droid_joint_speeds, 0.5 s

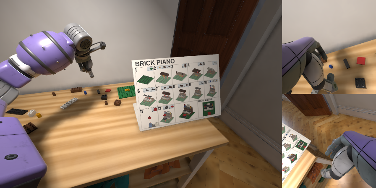R joints 108 74 -37 91 -70 91 -118, 508 -315 271, -14 81 -56, 85 -19 -48, 37, tips 15 21 124, 24 73 125, 6 72 125, -10 40 66. L joints 83 82 -27 96 50 -100 70, 475 572 152, 0 0 -100, -35 -94 0, 25, tips 16 -19 106, 17 -75 107, 6 -43 74, -10 -40 65. Torso joints 260. Base. Head 35 35. Camera 201 51 399, 67 47 -57, 57 -82 0

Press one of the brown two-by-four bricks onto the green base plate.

[0.00, 0.00, 0.00, 0.00, 0.00, 0.00, 0.00, 0.62, 0.000, 0.000, 0.000, 0.000, 0.000, 0.000, 0.000, 0.000, 0.000, 0.000, 0.000, 0.000, 0.00, 0.00, 0.00, 0.00, 0.00, 0.00, 0.00, 0.74, 0.000, 0.000, 0.000, 0.000, 0.000, 0.000, 0.000, 0.000, 0.000, 0.000, 0.000, 0.000, 0.000, 0.006, -0.051, 0.597, 0.00, 0.00]
